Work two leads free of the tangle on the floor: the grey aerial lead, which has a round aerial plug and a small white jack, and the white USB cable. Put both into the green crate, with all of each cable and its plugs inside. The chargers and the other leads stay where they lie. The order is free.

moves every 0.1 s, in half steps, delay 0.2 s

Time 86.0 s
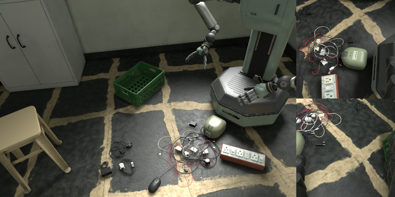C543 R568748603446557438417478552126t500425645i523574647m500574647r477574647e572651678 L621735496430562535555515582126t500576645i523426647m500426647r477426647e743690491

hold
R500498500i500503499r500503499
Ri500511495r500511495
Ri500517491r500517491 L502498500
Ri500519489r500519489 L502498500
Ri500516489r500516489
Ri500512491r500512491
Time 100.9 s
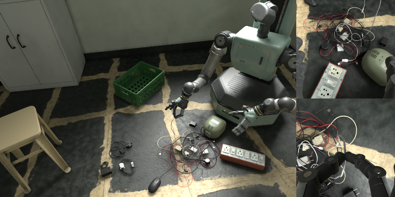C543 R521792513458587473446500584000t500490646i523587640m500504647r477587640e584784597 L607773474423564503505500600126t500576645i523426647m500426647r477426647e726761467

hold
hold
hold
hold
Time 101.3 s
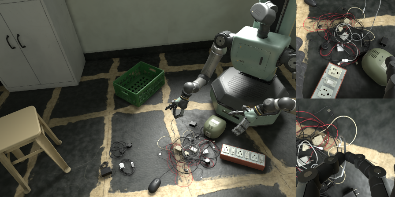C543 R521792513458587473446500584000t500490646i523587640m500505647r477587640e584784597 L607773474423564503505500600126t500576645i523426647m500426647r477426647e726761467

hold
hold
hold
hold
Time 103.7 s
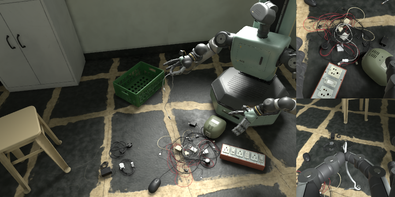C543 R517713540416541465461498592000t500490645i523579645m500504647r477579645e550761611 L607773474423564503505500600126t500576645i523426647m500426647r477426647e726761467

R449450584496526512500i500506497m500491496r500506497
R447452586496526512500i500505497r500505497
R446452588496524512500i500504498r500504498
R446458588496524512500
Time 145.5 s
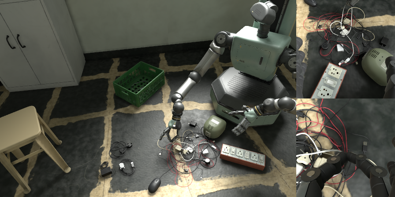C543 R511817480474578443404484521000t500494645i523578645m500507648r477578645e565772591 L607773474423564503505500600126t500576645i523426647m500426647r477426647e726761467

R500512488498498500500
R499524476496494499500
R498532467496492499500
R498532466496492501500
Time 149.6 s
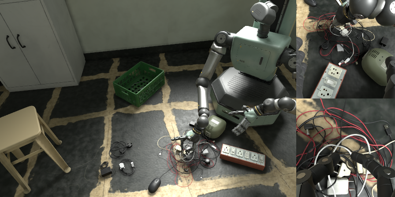C543 R533827466446577467428478566016t500482645i523602630m500516646r477602629e578773574 L607773474423564503505500600126t500576645i523426647m500426647r477426647e726761467

R519496496504518501500
R506498499502510500500
hold
hold
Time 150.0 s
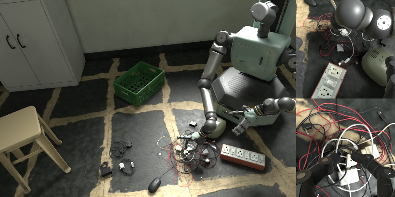C543 R539826465440578480443476578016t500482645i523602630m500516646r477602629e579769565 L607773474423564503505500600126t500576645i523426647m500426647r477426647e726761467

hold
R506512501500490500500
R512524504500482500500
R510530503500482500500
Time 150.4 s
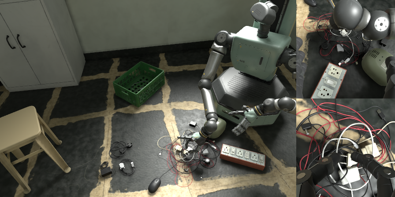C543 R539826465440578481443476579016t500482645i523602630m500516646r477602629e580769564 L607773474423564503505500600126t500576645i523426647m500426647r477426647e726761467

R508526503500484500500
R506524501498490500500
R504522501
R502520500
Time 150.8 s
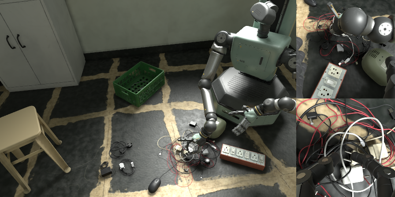C543 R541833466443578474434475571016t500482645i523602630m500516646r477602629e581772568 L607773474423564503505500600126t500576645i523426647m500426647r477426647e726761467

R502520502
hold
R500502500
hold
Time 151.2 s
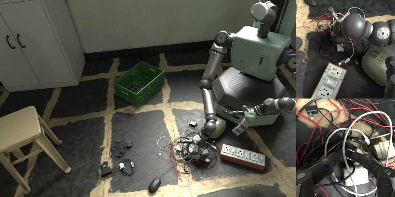C543 R542837466443578473433476571016t500482645i523602630m500516646r477602629e582773568 L607773474423564503505500600126t500576645i523426647m500426647r477426647e726761467

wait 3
Rt500504500m500497500
Rt500505500m500496500
Rt500505500m500496500
Rt500505500m500496500
Rt500505500m500496500
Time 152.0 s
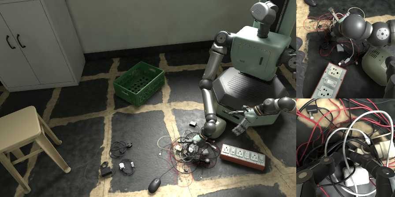C543 R542837466443577473433476571010t500485645i523602630m500513646r477602629e582773568 L607773474423564503505500600126t500576645i523426647m500426647r477426647e726761467

Rt500505500m500496500
Rt500505500m500496500
Rt500505500m500496500
Rt500506500m500495500
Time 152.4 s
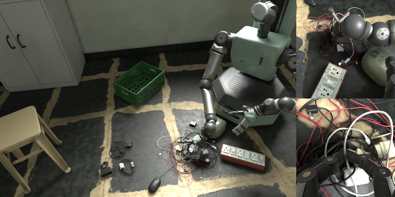C543 R542837466443577473433476571001t500490645i523602630m500509646r477602629e582773568 L607773474423564503505500600126t500576645i523426647m500426647r477426647e726761467

Rt500507499m500494499
Rm500493499
Rt500505498m500494498
Rt500509496i500499501m500488495r500498501
R493498495500500502500t500512494i500495504m500483492r500495504
R479496487498502504500t500513494i500493506r500494505
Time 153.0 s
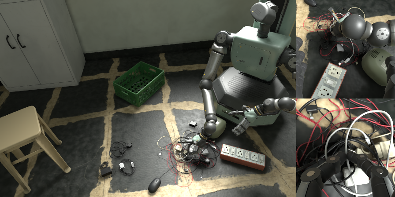C543 R542837466443577473433476571000t500492647i523602630m500509648r477602629e582773568 L607773474423564503505500600126t500576645i523426647m500426647r477426647e726761467

R470496480496504503500i500494505m500483492r500494505
R469496478496504503500i500494505r500494505
R467494476495504505500t500511495i500494505r500493505
R467494478495504505500i500494504r500493504
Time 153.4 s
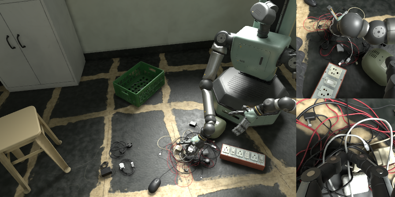C543 R538837463441576473435476572000t500494646i523597634m500508648r477597634e583771565 L607773474423564503505500600126t500576645i523426647m500426647r477426647e726761467

R467494478495504505500r500494504
R467494478495504505500i500496502r500493504
R467492478495504505500i500495503r500493504
R470494480495504505500i500495503r500495502
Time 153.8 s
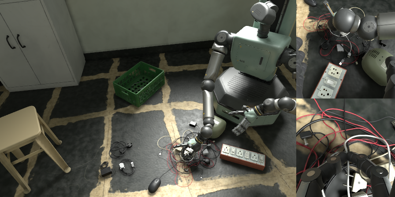C543 R531837458437573472438476575000t500494646i523589639m500508648r477588640e584766557 L607773474423564503505500600126t500576645i523426647m500426647r477426647e726761467

R477496487i500495503r500496502
Rr500497501
R498496500r500496502
R500498500
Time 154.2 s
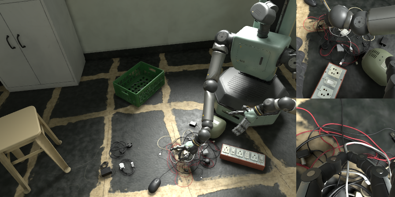C543 R524836454434570472441476577000t500494646i523584643m500508648r477581643e586760549 L607773474423564503505500600126t500576645i523426647m500426647r477426647e726761467

hold
hold
R486494500494496501500
R472490496490492503500e475510521
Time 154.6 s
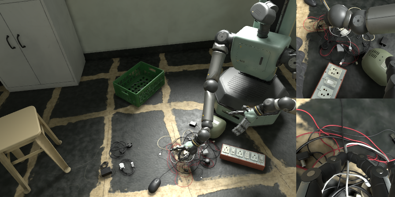C543 R524836453434570472441476577000t500494646i523583644m500508648r477578645e586759548 L607773474423564503505500600126t500576645i523426647m500426647r477426647e726761467

R466490496487492504500e473506521
R467488492485490504500
R465488493485488504500
R462490495485490504500
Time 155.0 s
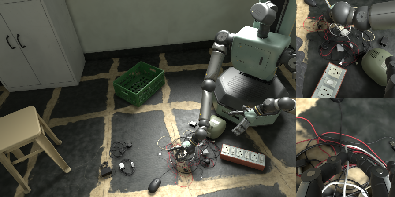C543 R519834452434567465438479576000t500494646i523582644m500508648r477578645e582761552 L607773474423564503505500600126t500576645i523426647m500426647r477426647e726761467

R463488493486490502500
R463488493486490502500
R466488496487490504500
R472490496489492505500
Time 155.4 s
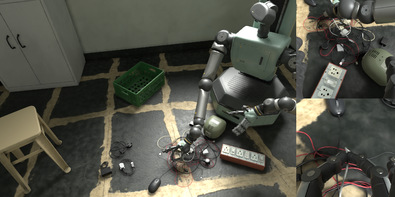C543 R511832450436561453433485573000t500494646i523582644m500508648r477578645e578761555 L607773474423564503505500600126t500576645i523426647m500426647r477426647e726761467

R484492496492496501500
R494496499
hold
hold
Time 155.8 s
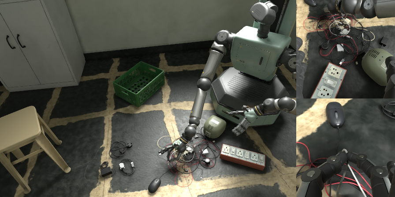C543 R506831449438556445429489570000t500494646i523582644m500508648r477578645e576760555 L607773474423564503505500600126t500576645i523426647m500426647r477426647e726761467

hold
hold
Li500499500r500499500
Li500494497r500494497
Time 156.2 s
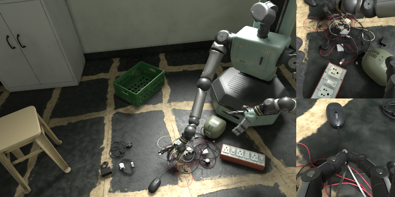C543 R505831449438556445429490570000t500494646i523582644m500508648r477578645e575760555 L607773474423564503505500600126t500576645i523426647m500426647r477426647e726761467

Li500484492r500484492
Li500480488r500480488
Li500482489r500482489
Li500487491r500487491
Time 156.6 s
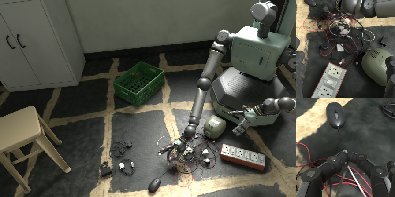C543 R505831449438556445429490570000t500494646i523582644m500508648r477578645e575760555 L607773474423564503505500600126t500576645i523419644m500426647r477419644e726761467

Li500491493r500491493
hold
hold
R497498506500492500500 Lt500497500m500503500
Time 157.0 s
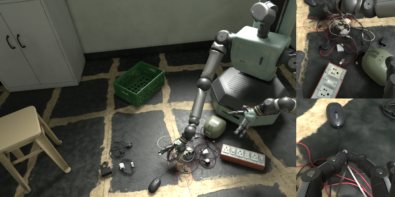C543 R505831449438556445429490570000t500494646i523582644m500508648r477578645e575760555 L607773474423564503505500600126t500576645i523400631m500426647r477400631e726761467

R494498513500486498500 Lt500494500m500506500
R489500523501478496500 Lt500491500m500509500
R488498527501472496500 Lt500490500m500510500
R486496530499468496500 Lt500490500m500510500
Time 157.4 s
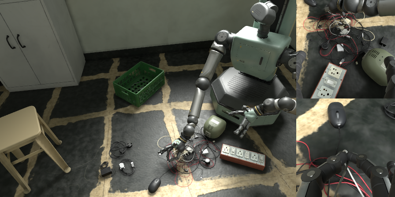C543 R505831450441556442426490566000t500494646i523582644m500508648r477578645e573761559 L607773474423564503505500600125t500573645i523398629m500429647r477398629e726761467

R488498531499468496500 Lt500492500m500510500
R488498529501468496500 Lt500493500m500510500
R488498527501470496500 Lt500494500m500511500
R489498521499476496500 Lt500494499m500511500
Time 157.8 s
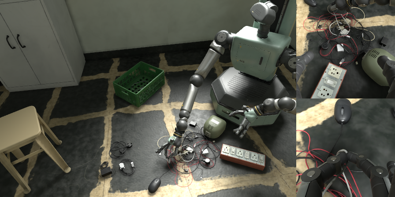C543 R503830456456557431413492549000t500494646i523582644m500507648r477578645e564763572 L607773474423564503505500600102t500561646i523398629m500442647r477398629e726761467

R492498515501484496500 Lt500493499m500511500
R497498508500492498500 Lt500492499m500511500
Lt500492500m500512500
Lt500491500m500512500
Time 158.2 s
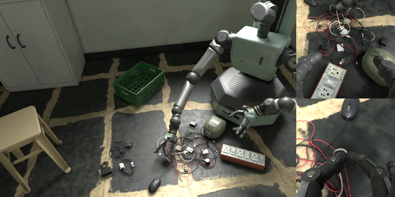C543 R501831460470559425406494533000t500494646i523582644m500507648r477578645e558760576 L607773474423564503505500600081t500554645i523398629m500455647r477398629e726761467

Lt500491500m500512500
Lt500491500m500512500
Lt500491500m500512500
Lt500490500m500506500
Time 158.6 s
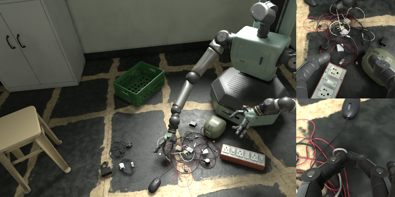C543 R501831461471559424405495532000t500494646i523582644m500507648r477578645e558760576 L607773474423564503505500600059t500545645i523398629m500469647r477398629e726761467

Lt500489500m500505500
Lt500488500
Lt500488500
Lt500498499m500503499
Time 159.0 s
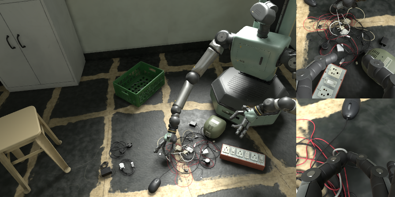C543 R501831460471559424405495532000t500494646i523582644m500507648r477578645e558760576 L607773474423564503505500600038t500535645i523398629m500479647r477398629e726761467

Lt500494498i500503502m500512496r500503502
R504502502t500508496i500502499m500487494r500503498 Lt500497500i500499500m500500499r500499500
R510512503t500497498i500510494m500498497r500513493 Lt500496501i500499499m500497501r500499499
R514520504t500486499i500516489m500510499r500514492 Lt500497501
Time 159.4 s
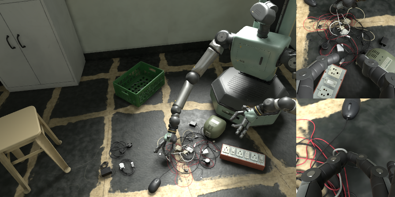C543 R501831460471559424405495532000t500494646i523582644m500507648r477578645e558760576 L607773474423564503505500600024t500526645i523398630m500484646r477398630e726761467

R514520504t500484499i500513491m500514499r500517489e504502497 Lt500496499i500500501m500504499r500500501
R509514505t500485499i500509493m500514500r500514490 Lt500498500i500499500m500499500r500499500
Rt500492500i500507494m500507500r500510492
Rr500506495
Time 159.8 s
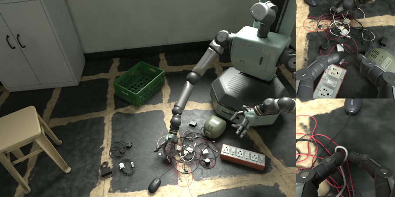C543 R504834461471559424405495532012t500485645i523596635m500514646r477592637e559761576 L607773474423564503505500600022t500522645i523397629m500483646r477397629e726761467

R500498500
hold
Ri500503497
hold
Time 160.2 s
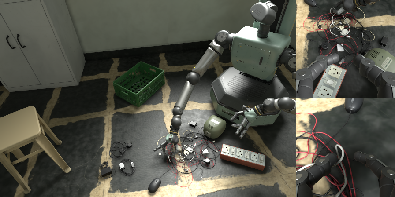C543 R504835461471559424405495532026t500477645i523600631m500521646r477602629e559761576 L607773474423564503505500600022t500521645i523397629m500482646r477397629e726761467

hold
Ri500503497
Rt500503500i500502498m500497500
Rt500505500m500495500
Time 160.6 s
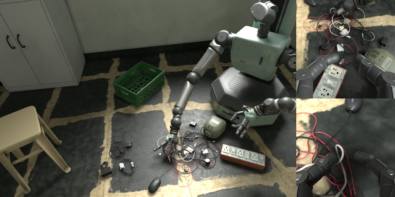C543 R504835461471559424405495532026t500477645i523600631m500521646r477603629e559761576 L607773474423564503505500600022t500521645i523397629m500482646r477397629e726761467

hold
Rt500502499m500497499r500499501
Rt500501500i500503497m500499500r500501500
Rt500501500m500498500r500500501
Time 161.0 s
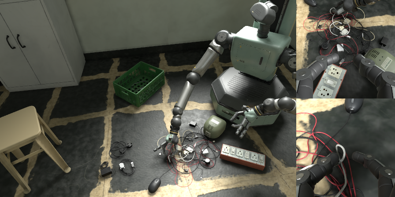C543 R504835461471559424405495532019t500481645i523599632m500517646r477603629e559761576 L607773474423564503505500600022t500521645i523397629m500482646r477397629e726761467

R502486502t500504499i500502498m500494498r500497502
R503460504t500500501i500504497m500500501r500499500
R509444509500502498500t500501500m500499500r500501499
R520446515502508496500t500499501m500503501
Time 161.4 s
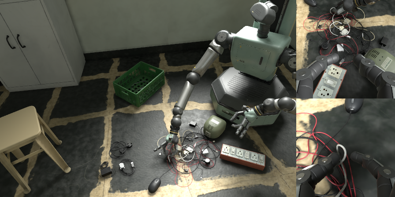C543 R504835461471559424405495532015t500482644i523599633m500515646r477601630e559762577 L607773474423564503505500600022t500521645i523397629m500482646r477397629e726761467

R530458520507516495500
R534476520509526493500
R536488521511532491500
R539496523511534489500e517518506
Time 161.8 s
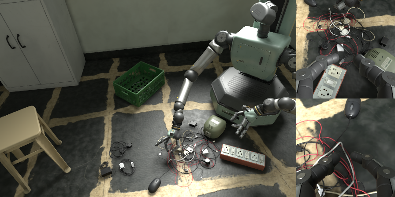C543 R508824465468561428407496538016t500482645i523602629m500515646r477602629e557764587 L607773474423564503505500600022t500521645i523397629m500482646r477397629e726761467

R539496523511534489500e516516500
R539498525511534489500e521516495
R541498525511534489500
R539498523511534491500
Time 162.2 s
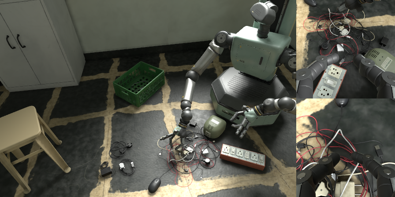C543 R515823470456569442419498559016t500482645i523603629m500516646r477602629e560768590 L607773474423564503505500600022t500521645i523397629m500482646r477397629e726761467

R539498523511532489500e535520480
R537500525513532490500e535518476
R535500523513534490500e530512472
R534502519511534491500e526508467
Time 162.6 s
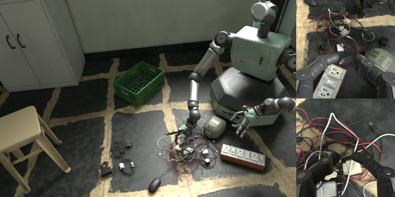C543 R524823476450577460436498577017t500482645i523603629m500516646r477602629e566772587 L607773474423564503505500600022t500521645i523397629m500482646r477397629e726761467

R530508518509526493500
R529522522507514495500
R521526521
hold
